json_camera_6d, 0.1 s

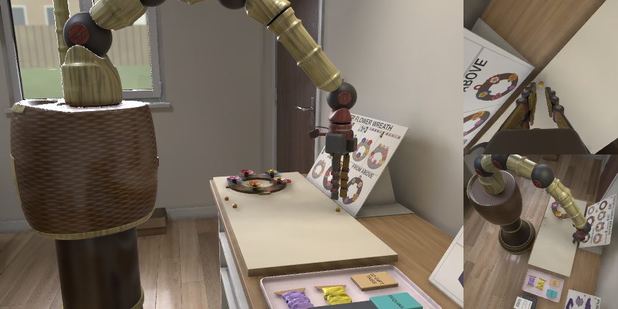R 311 109 1126, 2 97 23, -60 20 -78, 20. Base. Camera 445, -2 -97 -22
{"arm": {"position": [0.311, 0.109, 1.126], "rotation": [0.800, 0.124, -0.587, -0.599, 0.197, -0.776], "gripper": 0.020}, "base": [0.000, 0.000, 0.000]}

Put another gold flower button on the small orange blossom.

{"arm": {"position": [0.316, 0.126, 1.124], "rotation": [0.800, 0.115, -0.589, -0.599, 0.195, -0.776], "gripper": 0.020}, "base": [0.000, 0.000, 0.000]}
